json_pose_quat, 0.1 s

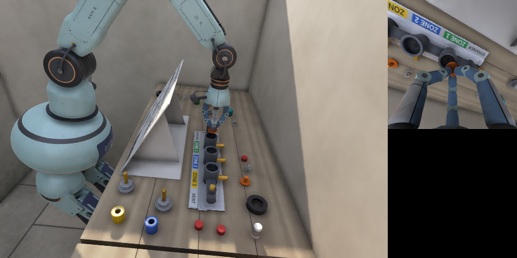R 448 -3 102, 0 0 -100, 8 100 0, 7, tips 0 -10 146, 11 7 146, -10 6 146. Base. Camera 370 -713 521, 1 85 -53, 100 4 8
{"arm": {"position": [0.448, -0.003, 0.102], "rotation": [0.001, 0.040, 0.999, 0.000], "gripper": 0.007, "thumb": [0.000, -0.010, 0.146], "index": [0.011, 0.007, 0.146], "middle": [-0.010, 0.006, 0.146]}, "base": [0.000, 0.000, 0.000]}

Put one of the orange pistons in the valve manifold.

{"arm": {"position": [0.446, -0.017, 0.098], "rotation": [0.000, 0.043, 0.999, 0.000], "gripper": 0.000, "thumb": [0.000, -0.002, 0.142], "index": [0.000, 0.000, 0.140], "middle": [-0.001, 0.002, 0.141]}}
